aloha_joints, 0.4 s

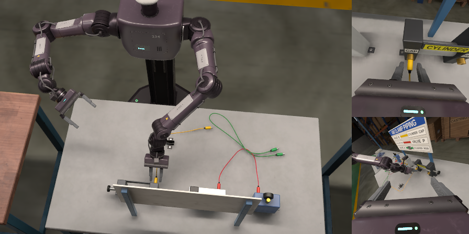R joints 3 75 12 113 -52 31 -92, 508 -247 324, 45 81 -39, 73 -58 -36, 110. L joints 94 15 -124 76 -38 -24 -30, 684 76 62, 65 -1 -76, -1 -100 0, 34. Torso joints 785. Base. Camera 1274 249 1954, -44 -5 -90, -10 100 -1
[1.641, 0.266, -2.171, 1.322, -0.672, -0.426, -0.525, 0.31, 0.050, 1.316, 0.217, 1.969, -0.909, 0.536, -1.600, 1.00, 0.785, 0.000, 0.000, 0.000]

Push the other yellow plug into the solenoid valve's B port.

[1.698, 0.296, -2.171, 1.419, -0.713, -0.442, -0.476, 0.31, 0.046, 1.314, 0.220, 1.968, -0.910, 0.536, -1.603, 1.00, 0.786, 0.000, 0.000, 0.000]
